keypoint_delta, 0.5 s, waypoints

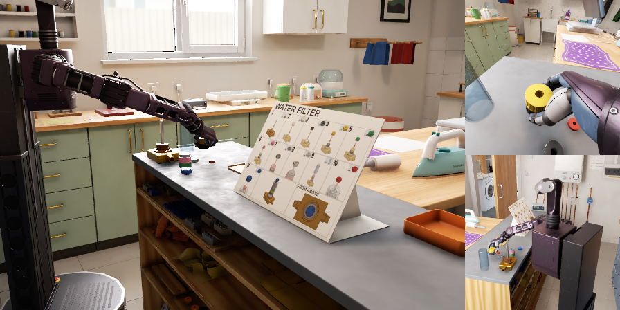R -115 363 1657, -20 82 54, 94 1 34, 40, tips 13 12 105, 20 65 105, 6 64 105, -8 35 48, -18 34 43. Base. Camera 419, 0 24 97, 100 1 0

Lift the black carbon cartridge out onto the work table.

R499529499516500506489500496t502518497i499490498m500491498r500500500l500500500 B500500500
